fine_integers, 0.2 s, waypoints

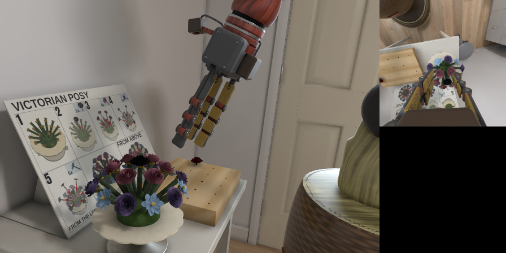R 426 134 247, 37 -1 -93, 33 94 12, 51. Base. Camera 368 641 390, 11 -96 -25, -99 -14 7
42560,13411,24698,4969,27163,837,5123,0,0,0

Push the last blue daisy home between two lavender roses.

43678,13953,25928,7253,27415,1004,8669,-2,-6,-3
